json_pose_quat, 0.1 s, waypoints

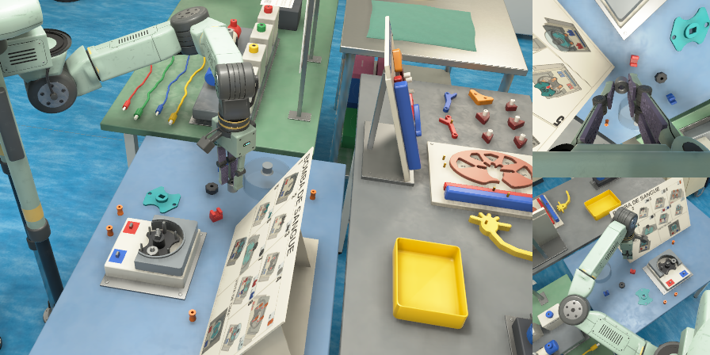R 496 -417 138, 1 0 -100, -18 98 0, 21. Base. Camera 41 -1254 975, 41 63 -66, 86 -50 6
{"arm": {"position": [0.496, -0.417, 0.138], "rotation": [0.003, -0.092, 0.996, -0.001], "gripper": 0.021}, "base": [0.000, 0.000, 0.000]}

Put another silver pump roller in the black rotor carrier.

{"arm": {"position": [0.393, -0.415, 0.138], "rotation": [-0.002, -0.097, 0.995, -0.001], "gripper": 0.000}, "base": [0.000, 0.000, 0.001]}
